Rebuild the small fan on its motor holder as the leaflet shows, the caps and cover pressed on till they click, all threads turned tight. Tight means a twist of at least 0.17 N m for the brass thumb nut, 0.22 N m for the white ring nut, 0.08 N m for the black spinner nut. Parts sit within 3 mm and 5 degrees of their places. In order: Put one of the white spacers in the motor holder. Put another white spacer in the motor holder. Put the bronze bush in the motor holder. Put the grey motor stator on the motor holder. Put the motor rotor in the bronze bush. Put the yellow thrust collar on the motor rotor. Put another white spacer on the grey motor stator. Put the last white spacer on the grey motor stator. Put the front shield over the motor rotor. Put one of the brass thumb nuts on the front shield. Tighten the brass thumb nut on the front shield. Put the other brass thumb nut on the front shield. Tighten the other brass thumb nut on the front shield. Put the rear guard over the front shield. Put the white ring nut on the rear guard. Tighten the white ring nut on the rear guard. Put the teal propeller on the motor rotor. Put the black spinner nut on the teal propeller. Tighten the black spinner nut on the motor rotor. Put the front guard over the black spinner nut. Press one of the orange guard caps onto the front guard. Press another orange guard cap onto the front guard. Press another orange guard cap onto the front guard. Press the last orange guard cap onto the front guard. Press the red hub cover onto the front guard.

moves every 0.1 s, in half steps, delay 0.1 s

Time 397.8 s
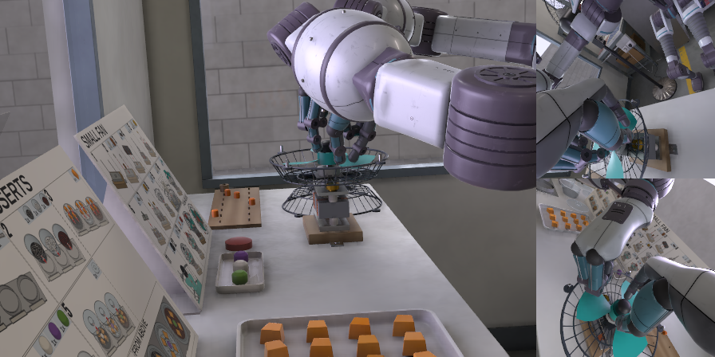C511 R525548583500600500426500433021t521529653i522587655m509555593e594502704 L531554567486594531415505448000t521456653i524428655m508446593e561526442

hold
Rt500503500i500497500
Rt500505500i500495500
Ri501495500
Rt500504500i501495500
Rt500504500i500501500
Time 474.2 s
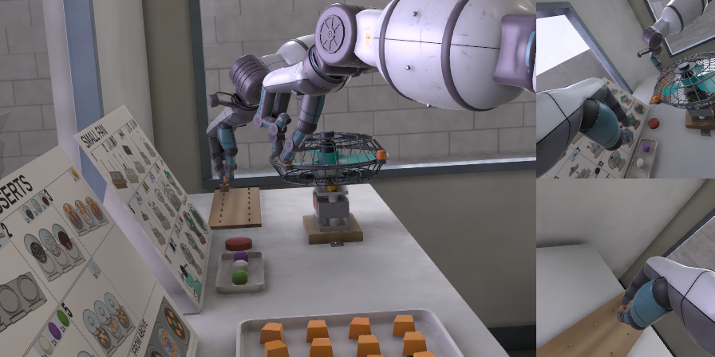C511 R469577668500600500448500585001t521542653i524572655m509554586e586512699 L502543529478594526559534427000t521456653i524428655m508446593e598510404

Re497476496
Re497462494
Re496450490
Re496450489 Le500494500
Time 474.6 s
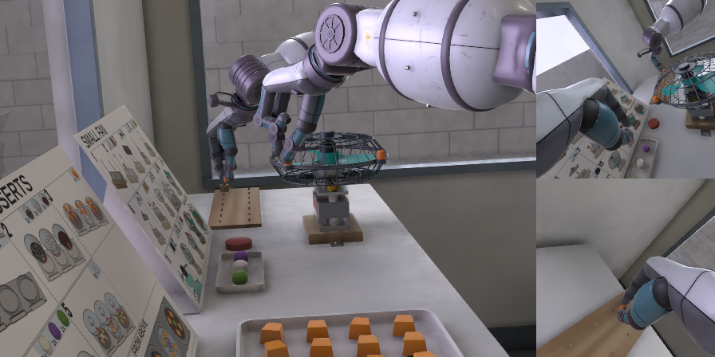C511 R469578668500600500448500585001t521542653i524572655m509554586e586506698 L502544529478594526559534427000t521456653i524428655m508446593e598511404

Re496450489
Re496458487 Le502506498
Re498458488
hold
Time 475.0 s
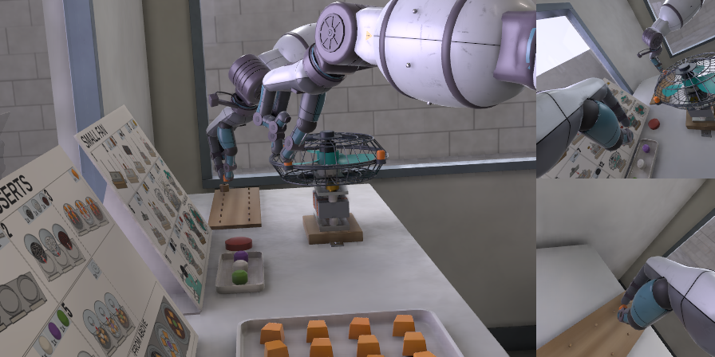C511 R469577668500600500448500585001t521542653i524572655m509554586e585497696 L502544529478594526559534427000t521456653i524428655m508446593e598510404

hold
hold
hold
R500500500
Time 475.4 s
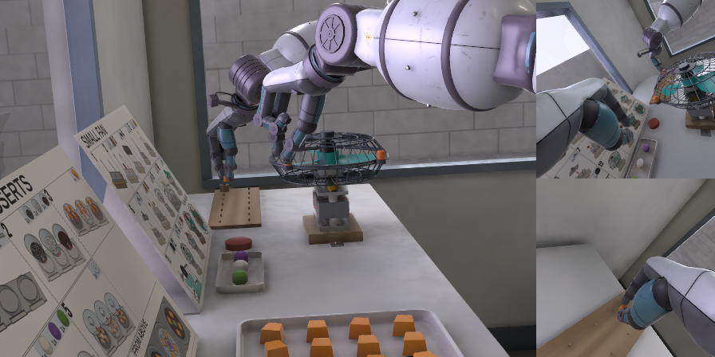C511 R469577668500600500448500585001t521542653i524572655m509554586e585496695 L502543529478594526559534427000t521456653i524428655m508446593e598511404

hold
R507488493500498500500
R519472482
R541458465500496500500
R562456447500492500500e530472519
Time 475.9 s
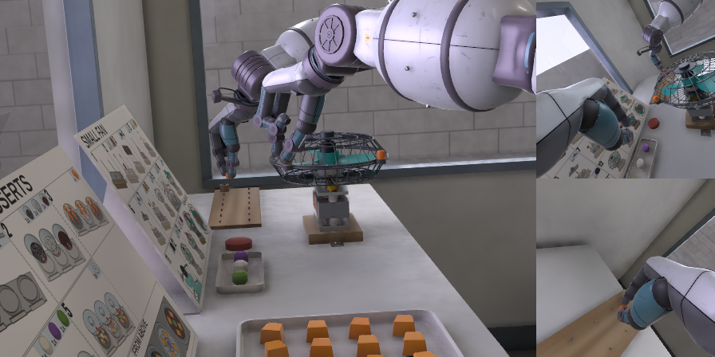C511 R473573664500600500446500584000t521542653i524572655m509554586e587494697 L502543529478594526559534427000t521456653i524428655m508446593e598511404

R574456434500490500500e532468519
R578458432500490498500e531468517
R579460431500492498500e527484518
R578460432500492498500e524504520
